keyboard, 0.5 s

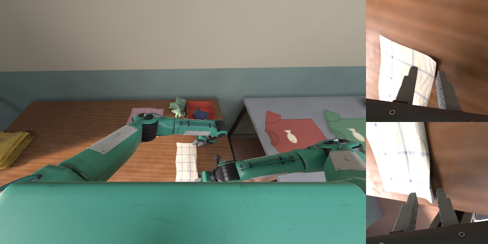R 88 723 124, -50 87 -1, 87 50 1, 28. L 86 724 344, -49 87 -1, 87 49 1, 28. Base. Head 0 54. Camera 1538, 0 81 58, 100 0 0

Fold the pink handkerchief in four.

R> d9 r30 l12 L> d8 r29 l11
